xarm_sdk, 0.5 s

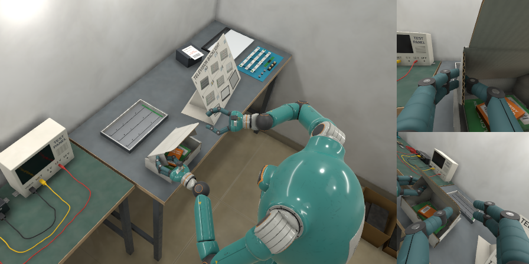R 501 -116 244, 89 39 -23, 45 -70 55, 37, tips 0 -28 145, 12 27 146, -12 26 146. L 597 100 118, 99 -15 -6, -15 -99 0, 0, tips 0 2 142, 12 -12 147, -12 -13 145. Base. Camera 47 828 1386, 30 -57 -76, -83 -56 9
right.set_servo_cartesian([501.1, -115.8, 243.9, 112.9, -53.1, 94.9])
right.set_gripper_position(250)
right.move_thumb(0.0, -27.5, 145.4)
right.move_index(11.5, 27.0, 146.4)
right.move_middle(-11.5, 26.4, 146.1)
left.set_servo_cartesian([597.1, 99.7, 118.3, -176.9, -86.5, -11.9])
left.set_gripper_position(0)
left.move_thumb(0.0, 2.1, 142.3)
left.move_index(11.5, -11.9, 146.9)
left.move_middle(-11.5, -12.8, 145.2)
base.move(0.0, 0.0, 0.0)

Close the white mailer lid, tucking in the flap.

right.set_servo_cartesian([532.2, -58.4, 293.7, 118.2, -25.3, 99.4])
right.set_gripper_position(252)
right.move_thumb(0.0, -27.3, 145.5)
right.move_index(11.5, 27.5, 146.4)
right.move_middle(-11.5, 27.3, 146.0)
left.set_servo_cartesian([598.5, 100.7, 111.3, -176.1, -85.4, -12.8])
left.move_thumb(0.0, -19.0, 127.5)
left.move_index(11.5, 12.9, 135.0)
left.move_middle(-11.5, 4.0, 137.1)
